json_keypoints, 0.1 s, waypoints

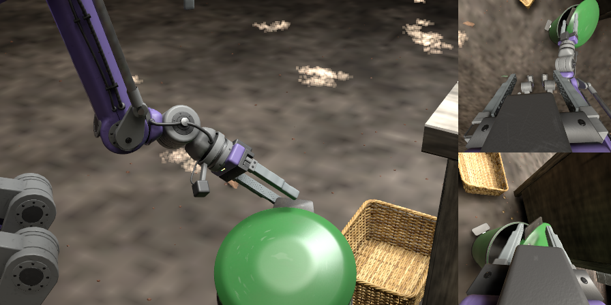R 608 -191 493, 78 -25 -58, 27 -70 66, 47. L 468 2 827, 0 0 -100, 0 -100 0, 80. Camera 231 -1235 1204, 22 84 -49, 97 -25 0
{"right": {"points": [514.8, -161.7, 562.2, 599.3, -167.8, 470.8, 617.2, -214.8, 515.2]}, "left": {"points": [468.1, 1.7, 947.1, 468.2, -48.3, 827.1, 468.2, 51.7, 827.1]}}

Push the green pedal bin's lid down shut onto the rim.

{"right": {"points": [523.8, -144.7, 530.0, 605.4, -155.0, 436.4, 629.3, -193.8, 485.5]}, "left": {"points": [468.3, 1.7, 946.7, 468.3, -48.3, 826.7, 468.3, 51.7, 826.7]}}
